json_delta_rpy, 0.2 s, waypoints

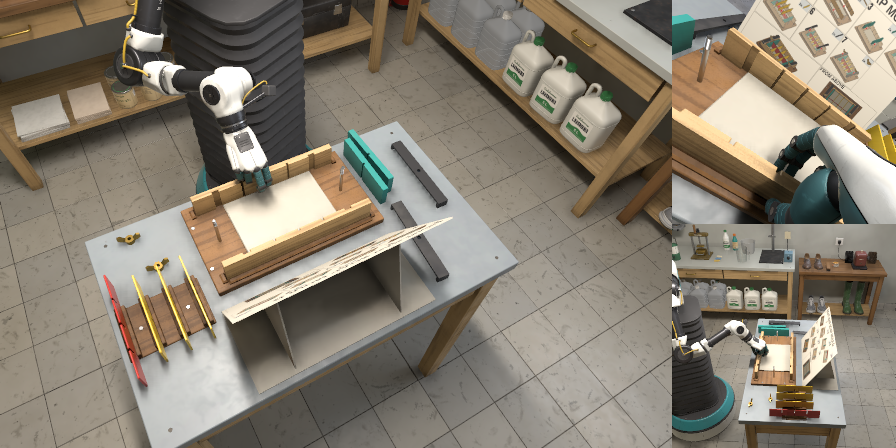R 425 -388 60, 1 4 -100, 92 -40 -1, 29, tips 15 25 124, 24 69 125, 6 69 125, -10 40 61, -21 39 55. Base. Camera 1000 -880 970, -32 46 -83, 79 61 4

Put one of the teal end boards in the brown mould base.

{"arm": {"position": {"x": 2.3, "y": 1.9, "z": 25.6}, "thumb": {"thumb_x": 0.0, "thumb_y": 0.3, "thumb_z": 0.0}, "index": {"index_x": 0.0, "index_y": -0.6, "index_z": 0.3}, "middle": {"middle_x": -0.1, "middle_y": 0.8, "middle_z": 0.0}, "ring": {"ring_x": 0.0, "ring_y": 0.0, "ring_z": 2.0}, "little": {"little_x": 0.0, "little_y": 0.0, "little_z": 2.0}}, "base": {"forward": -0.2, "left": -0.3, "turn_left": 0.0}}
